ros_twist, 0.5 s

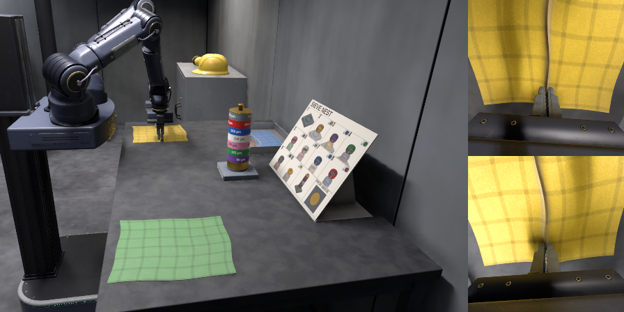R 357 128 14, 0 0 -100, 100 2 0, 3. L 351 314 14, 1 0 -100, -100 -2 -1, 3. Base. Camera 314 -1444 552, 22 90 -37, 97 -22 5

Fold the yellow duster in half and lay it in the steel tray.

right_twist: {linear: {x: 0.000, y: -0.001, z: 0.027}, angular: {x: 0.00, y: 0.00, z: 0.00}}
right_gripper: {position: 0.000}
left_twist: {linear: {x: 0.001, y: 0.000, z: 0.028}, angular: {x: 0.00, y: 0.01, z: 0.00}}
left_gripper: {position: 0.000}
cmd_vel: {linear: {x: 0.000, y: 0.000}, angular: {z: 0.000}}
